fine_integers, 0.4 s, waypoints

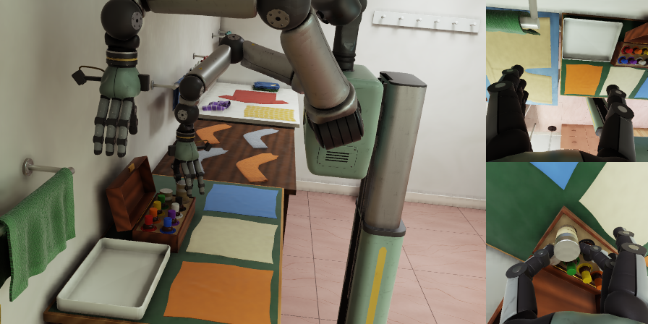R 495 -112 117, 1 2 -100, -68 74 1, 36, tips 0 -28 145, 23 78 145, 0 26 146, -23 77 145. L 521 425 423, 0 0 -100, 0 -100 0, 126, tips 0 76 145, 23 -74 147, 0 -74 147, -23 -74 147. Base. Camera 208 1389 733, 6 -94 -33, -99 -9 8
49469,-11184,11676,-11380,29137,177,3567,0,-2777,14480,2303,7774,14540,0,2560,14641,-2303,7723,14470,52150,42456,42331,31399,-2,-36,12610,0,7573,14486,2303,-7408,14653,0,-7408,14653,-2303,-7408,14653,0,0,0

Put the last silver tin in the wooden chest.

49424,-11203,9778,-11527,29145,135,2073,0,-1414,14098,2303,7764,14547,0,494,13966,-2303,7731,14463,52153,42441,42332,31406,2,-22,12610,0,7573,14486,2303,-7408,14653,0,-7408,14653,-2303,-7408,14653,11,-3,-6
